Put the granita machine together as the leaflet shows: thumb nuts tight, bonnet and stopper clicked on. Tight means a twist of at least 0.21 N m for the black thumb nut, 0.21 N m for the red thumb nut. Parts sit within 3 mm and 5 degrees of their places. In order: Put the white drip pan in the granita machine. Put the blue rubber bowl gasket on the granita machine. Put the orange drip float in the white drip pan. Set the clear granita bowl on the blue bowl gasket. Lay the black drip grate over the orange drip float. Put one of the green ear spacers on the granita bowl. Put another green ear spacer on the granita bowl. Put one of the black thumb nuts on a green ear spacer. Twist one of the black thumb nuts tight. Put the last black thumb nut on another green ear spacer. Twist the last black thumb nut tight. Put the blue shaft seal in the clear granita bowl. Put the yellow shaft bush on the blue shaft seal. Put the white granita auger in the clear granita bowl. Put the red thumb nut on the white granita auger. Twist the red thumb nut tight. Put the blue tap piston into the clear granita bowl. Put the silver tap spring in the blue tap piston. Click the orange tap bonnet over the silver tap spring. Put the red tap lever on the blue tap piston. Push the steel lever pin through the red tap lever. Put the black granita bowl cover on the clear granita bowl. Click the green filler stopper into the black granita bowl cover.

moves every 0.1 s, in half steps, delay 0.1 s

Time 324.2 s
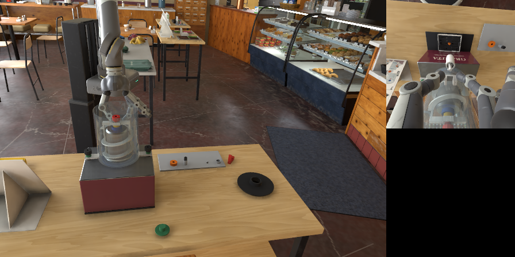C528 R430629507507598483598497520025t500475676i530624657m500523678r470622660e402507598

hold
Rr500503497
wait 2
Rt500496501m500503501r500503497
Rt500480506m500519505
Rt500456506m500542505r500503497
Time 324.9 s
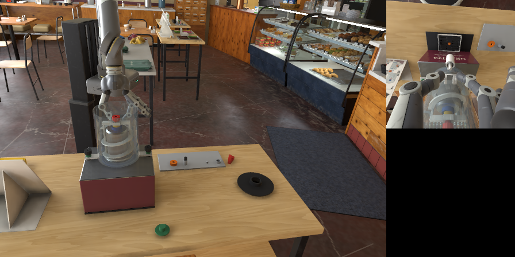C528 R430629507507598483598497520029t500473677i530625657m500525679r470619662e402507598

Rt500441499m500552500r500503497
Rt500450494m500547494r500503497
Rt500470493m500529494r500503497
hold
Rt500495498
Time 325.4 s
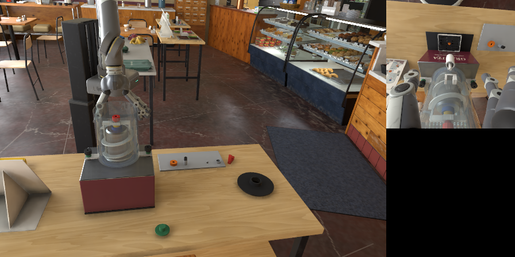C528 R430629507507598483598497520152t500411677i530625657m500588679r470616664e402507598

hold
R503502508500502500500t500507499m500492500r500509492
R509508518500506500500t500511500m500488500
R524522532500514500500t500510499m500489499
R543540543501522502500t500509499m500490499
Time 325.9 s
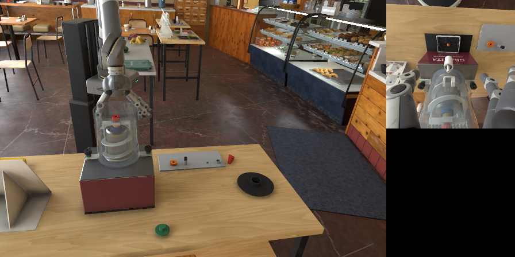C528 R432630510506598483599497517140t500417677i530625657m500580679r470619662e402506599

R557552544501528502500t500508499m500489499
R565558545500536500500t500507500m500488500
R569558543500542500500t500506500m500487500
R569558537502544499500t500507500m500487500
R571558533502546499500t500508499m500487500
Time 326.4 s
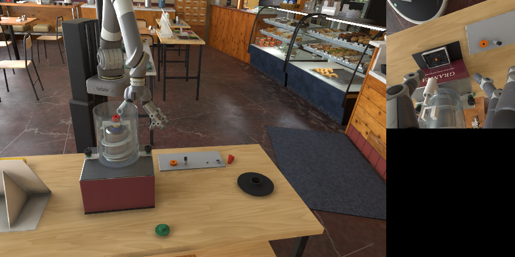C528 R449645522499599483598498483111t500428676i530625657m500562678r470620661e412509597

R572560528500548500500t500508499m500487500
R576560523500548500500t500509500m500487496
R575562515500548500500t500509500m500488490
R573564509502546499500t500510500m500486483
R574564501500544497500t500510500m500489487
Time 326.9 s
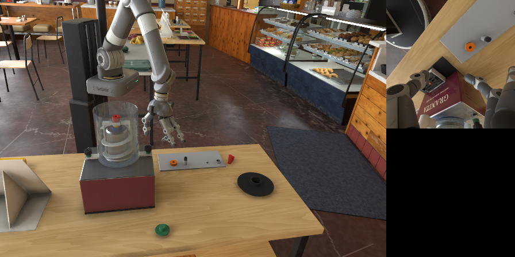C528 R469662528491599486580499440077t500440676i530625657m500540671r470620661e434519591

R569566492499540498500t500510500m500497493
R564568488499534498500t500512493m500497498
R550564487499528498500t500512489
R533558487500518497500t500512485
R519546493500510497500t500511489
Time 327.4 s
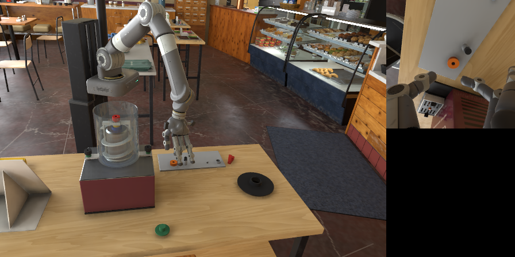C528 R486681525487599490555499416050t500458668i530625657m500531660r470620661e455537585

R508532497t500503500i500497502m500496499r500503497
R502518499t500496504i500499500m500499500r500505496
Rt500499498i500501499
Rt500503495
Rm500501500
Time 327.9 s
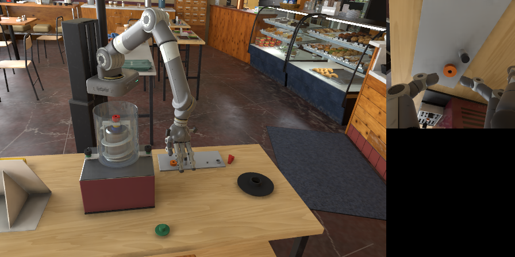C528 R488687524488599490552498415043t500463661i530624657m500529660r470622659e459543582

Rt500499500
Rt500500501i500497503m500497499r500500499
Rt500501499i500500501m500501500r500502498
Rt500500499m500499500r500502498
Rt500502498i500496503m500497499r500500499
R500508500t500505498i500492507m500493498r500495504
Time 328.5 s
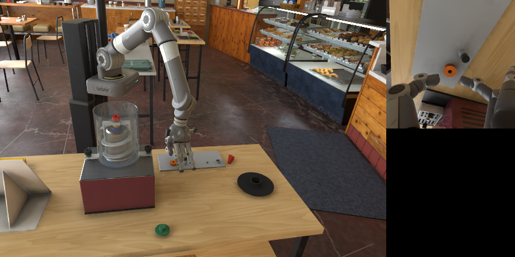C528 R488687525488599490553498415041t500465658i530624658m500529660r470621660e458543582

R498522501t500502500i500503497m500502501r500505496
R498530501i500505496r500510492
R499528498m500505501r500510492
R499518498i500505496r500504497
R500508500i500503497
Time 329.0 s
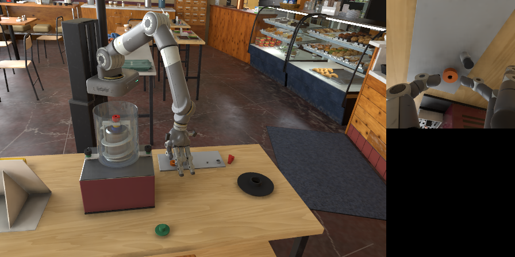C528 R487693524487599491553499415040t500467658i530622659m500530660r470625656e460547581

hold
Ri500502498
Rt500510500i500502498m500492500
Rt500502500m500499500
Rt500503499i500501499m500496499r500497503
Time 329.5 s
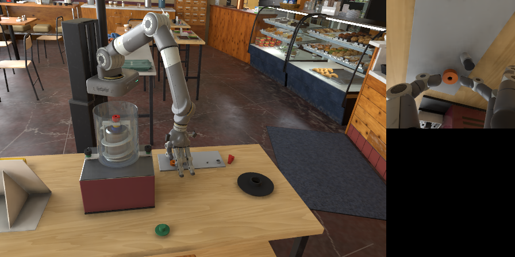C528 R488694524488599490553498415033t500471658i530622660m500527660r470625657e460547580

Rt500503500i500503497m500495500r500501500
Rt500508500m500495500
Rt500503500m500496501r500501499
Rt500499499m500498499
Rt500500498i500502498m500495498r500498501
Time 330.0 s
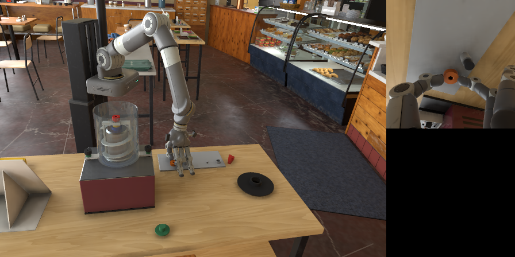C528 R488693525488599490553498415027t500474659i530621660m500524661r470624658e460547580

Rt500501498i500499501r500496503
Rt500503498i500497502m500495498r500495504
Rt500504498i500496503m500494498r500497502
Ri500495504r500498501
Rt500505498i500492506m500493497r500499501
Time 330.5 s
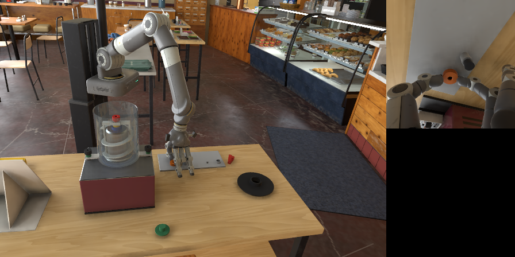C528 R488694524488599490553498415027t500473658i530617664m500523660r470612667e460547580

R498492501i500492506m500492497r500499500
R498476501i500495503r500499500
R490454497500494500500i500497502
R475432494500484500500i500498501r500493504
R453418491500472500500i500496502r500492505
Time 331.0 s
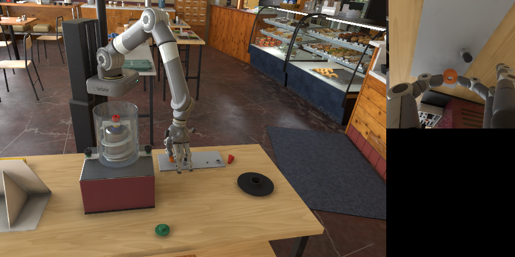C528 R486686524488599490556498417027t500473658i530608670m500523660r470608670e458543582

R431412490501462502500
R421412490501456502500i500495502r500495502
R419412490501450502500i500495503r500498501
R416412489501446502500i500494503r500498501
R417412488501444502500i500495503r500497501
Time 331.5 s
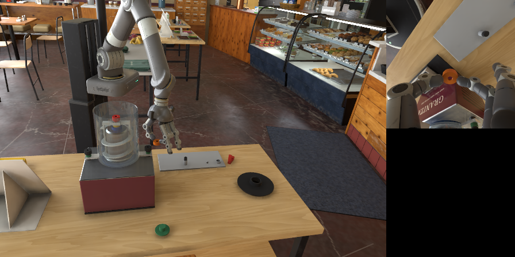C528 R466662521494599486585498447027t500473658i530601674m500523660r470599674e436522586

R418414485501444502500
R420416481501446502500
R423418479501450502500r500498501
R425422475501454502500
R431432470501462502500
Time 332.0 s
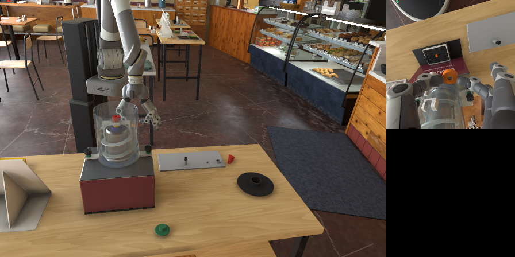C528 R444638517501599484600498497027t500473658i530597676m500523660r470595676e410509596

R443446466500472500500
R456470463500480500500
R472500464501486502500
R485520474501492502500
R495524486
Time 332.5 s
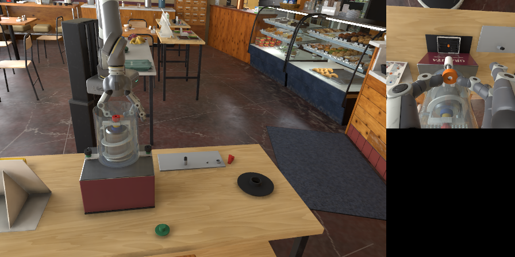C528 R431630508505599485598498520027t500473658i530597676m500523660r470595677e402507598

R499518498
hold
hold
hold
hold
hold
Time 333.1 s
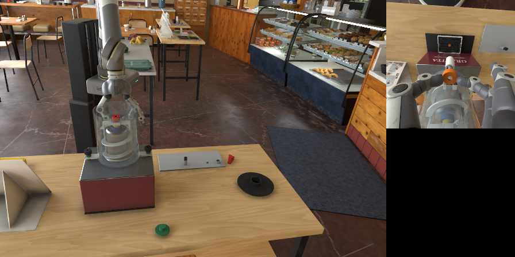C528 R431633507505599485598498520027t500473658i530597676m500523660r470594677e403508595

R500502500
R500504500
R500510500
R500514500
R500520500
R500524500499498498500
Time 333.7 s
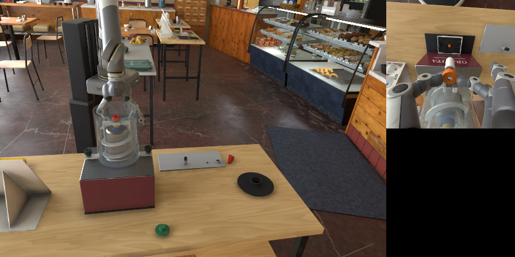C528 R431635507505599485598498520027t500473658i530597676m500523660r470594677e403508594

R500524500
R498522501
R498520501
R500514500
R500506500
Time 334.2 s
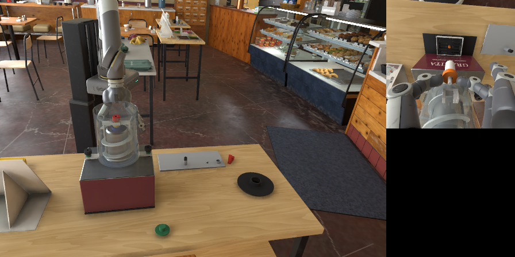C528 R431642507506599485598498520027t500473658i530597676m500523660r470594677e404510590

hold
R500502500
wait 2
R500510500
R500516500
R500522500
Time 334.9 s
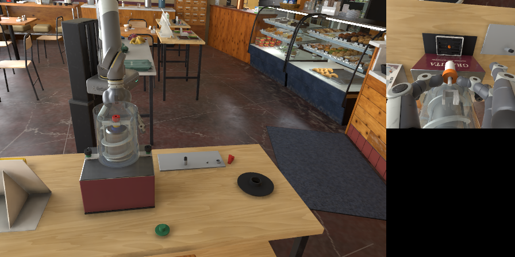C528 R431642507506599484598498520027t500473657i530597676m500523659r470594677e404510590

R500526500
Ri500501499
hold
hold
R500512503i500498500
R500504503
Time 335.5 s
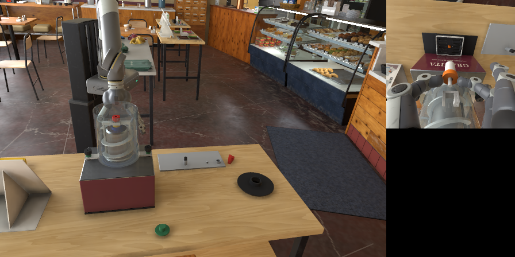C528 R431643507506598484598498521028t500473656i530597675m500524658r470594677e405510589

R500496503
R498492501t500504499m500494499
Rt500501499m500498499
R500496500t500499499i500501500m500501499
Rt500497499m500502498
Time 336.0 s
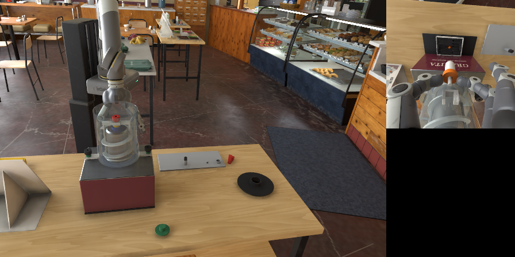C528 R431642507506599485598498520027t500473657i530595676m500523660r470594677e404510590

Rt500496500m500504499
Rt500495500i500509495m500505500r500510495
Ri500518489m500505501r500517491
Ri500520488r500517490
Rt500499501i500517489m500502501r500516489
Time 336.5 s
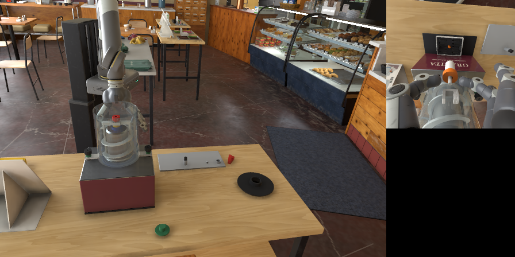C528 R431642507506599484598498520037t500468657i530608669m500529659r470607670e404510590

Ri500511492r500514490
R500498500i500506495m500501501r500510492
R500484500i500504497r500506495
R500466500
R500452503i500501499
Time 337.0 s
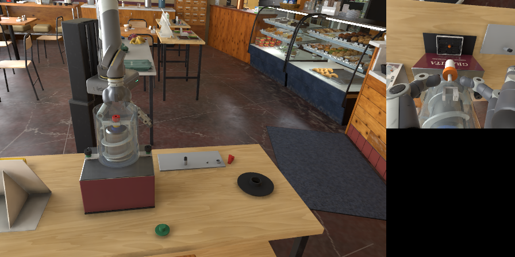C528 R431639507506599484598498521040t500467658i530624657m500530660r470623658e404510591

R498446501i500501499r500501499
R500456500
R502472499
R500488500
R500496500
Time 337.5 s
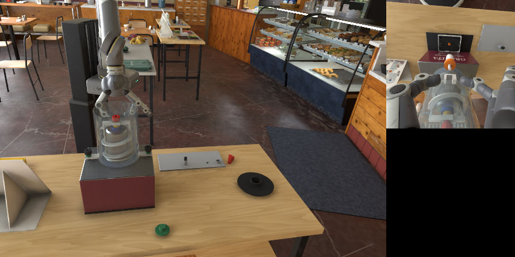C528 R431628507506599484598498521040t500467658i530623659m500530660r470625657e402507597

hold
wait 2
Rt500498503m500503503
Rt500487512m500515512
Rt500467520m500537519
Rt500452516m500545515
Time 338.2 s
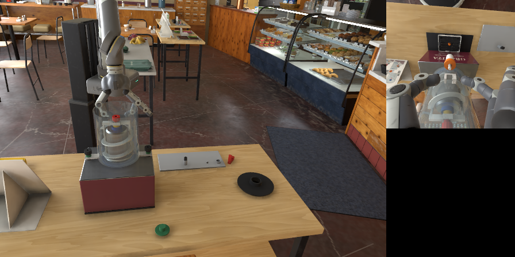C528 R431628507506599484598498521049t500464662i530623659m500536665r470625657e402507598

Rt500458507m500537505
Rm500524499
Rt500486497m500512498
hold
hold
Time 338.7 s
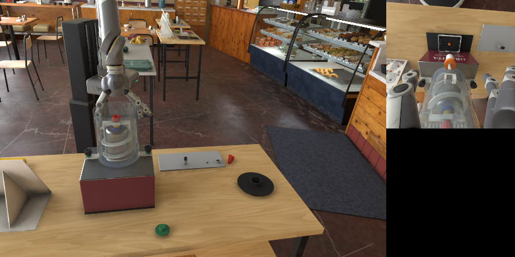C528 R431628507506599484598498521152t500411677i530623659m500589679r470625657e402507598

R511500511501502502500t500506499m500492500
R527500525503504500500t500511500m500488500
R554502537503506500500t500510499m500489499
R576506543503508500500t500509499m500490499
R596512542504510502500t500508499m500489499
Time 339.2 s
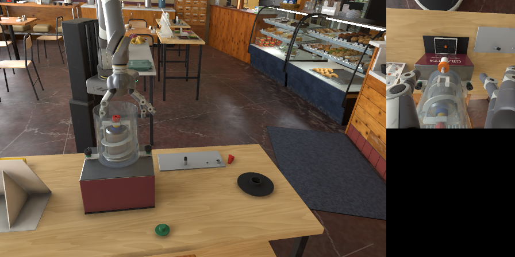C528 R437628512505599486598498517137t500418676i530623659m500578679r470625657e403507599

R611518538506514501500t500507500m500488500
R616524532506516501500t500507500m500487500
R615528528507516500500t500507500m500487500
R615532525507518500500t500508500m500487500
R614534523507520500500t500508499m500487500e559536462
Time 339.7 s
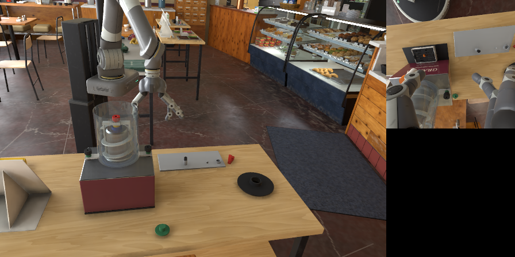C528 R467633522502600490600498503107t500429676i530623658m500560678r470625657e416511594

R614538523509520498500t500509499m500488500
R611538520508520497500t500509500m500488500
R612540517508520497500t500510500m500488500
R613542516508520497500t500510500m500488500
R612544514508518497500t500510500m500488500
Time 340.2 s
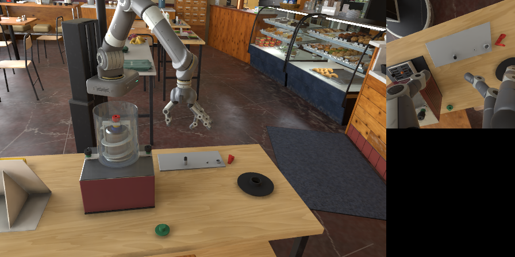C528 R499644528501600498598499483077t500441676i530623658m500541678r470625657e435523584

R611546516506518495500t500512500m500488500
R609548514506518495500t500512500m500495500
R610548511506518495500t500512500m500495500
R609550510505518494500t500512500
R604552511504516495500t500512500
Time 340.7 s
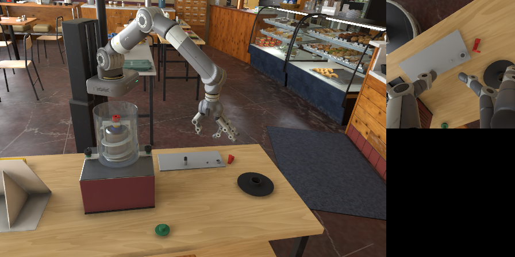C528 R530657532502600505594500465047t500457676i530623658m500527678r470625657e456544578

R596550509504512495500t500512500
R583550506504508495500t500501499i500501499m500496499r500499501
R557550502502506496500t500503499i500498501m500492498r500494505
R533548500500506497500t500501500i500502498m500500501r500500499
R513536497t500504500i500502498m500498500r500499500
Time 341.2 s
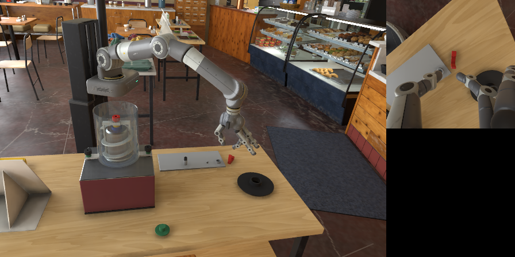C528 R554672535505600509589500454030t500468675i530621660m500522677r470623658e471571577

R505524496t500502501i500505495m500504501r500504497
R500512497t500503500i500505496r500502499
hold
Rm500502500
Rt500501500
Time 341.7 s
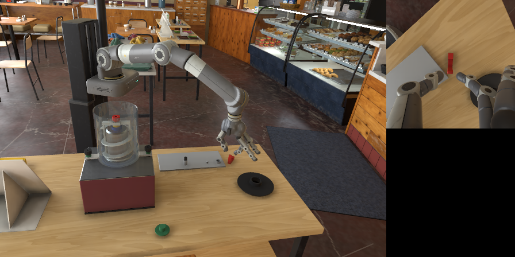C528 R556678534506599509588499453029t500472676i530622660m500524678r470625657e472576577

R500500500i500503497
hold
hold
R500510500
R500520500
R500528500
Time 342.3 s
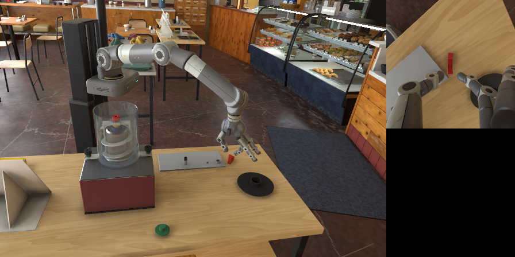C528 R556679534506599508588499453029t500473676i530622659m500525678r470624657e472576577

R500530500
R500526500
R500516500
hold
R500502500
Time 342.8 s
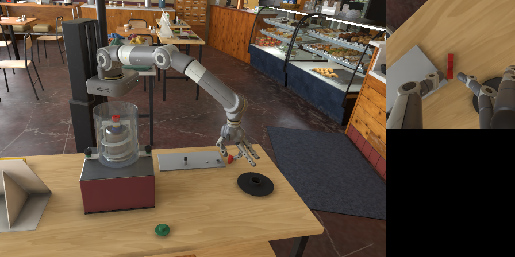C528 R556686534506599508588499453029t500473676i530622659m500525678r470624657e473581576

hold
Rt500504500i500502498m500495500
hold
Rt500504500
Rt500504500i500503497m500495500
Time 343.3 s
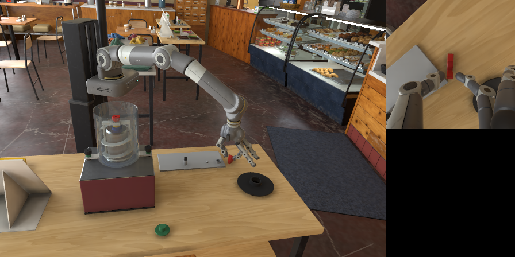C528 R556686534506599508588499453022t500476676i530621660m500521678r470624657e473581576

Rt500504500
Rt500504500m500495500
Rt500504500m500495500
Rt500499500m500499500
Rt500502499i500503497m500496498r500499501
Rt500505498i500499500m500491496r500494505
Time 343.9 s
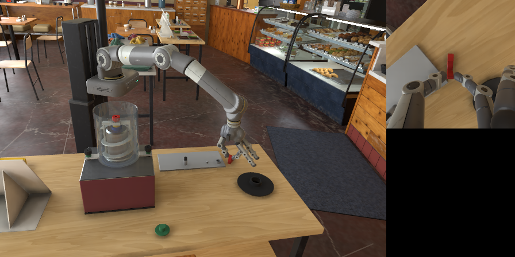C528 R556686534506599508588499453014t500480676i530621661m500516679r470624657e473581576

Rt500508497i500495504m500489495r500493506
Ri500494505m500490496r500492506
Ri500495504r500492506
Ri500496502r500492506
Ri500497502r500492505
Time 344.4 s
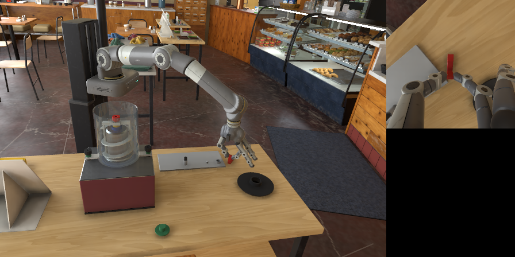C528 R556686534506599508588499453011t500480675i530612667m500515677r470615665e473581576

Ri500497502r500492505
Ri500494503r500492505
R500490500i500496503r500492505
R500474500i500496502r500493504
R487452500499508498500
